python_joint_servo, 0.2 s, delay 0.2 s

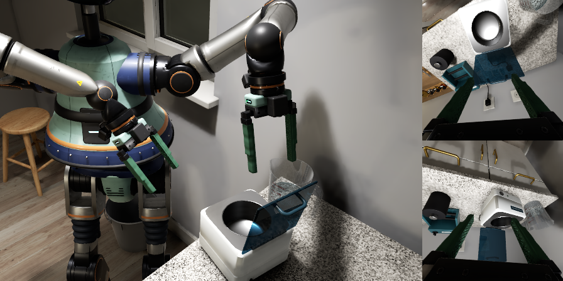R joints 127 -6 -109 110 84 -32 72, 309 197 217, 23 57 -79, -85 52 13, 80. L joints 1 125 12 104 -66 80 -136, 404 429 341, 28 15 -95, -42 91 2, 80. Torso joints 393. Camera 977 285 771, -83 3 -56, 1 100 4
right.servo_j([2.223, -0.099, -1.899, 1.920, 1.467, -0.566, 1.257])
right.gripper.move(0.080)
left.servo_j([0.019, 2.185, 0.214, 1.820, -1.156, 1.396, -2.375])
left.gripper.move(0.080)
torso.move(0.393)

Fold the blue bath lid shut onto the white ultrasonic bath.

right.servo_j([1.936, -0.162, -2.005, 1.841, 0.856, -0.456, 1.370])
left.servo_j([-0.101, 2.218, 0.228, 1.723, -1.221, 1.284, -2.309])
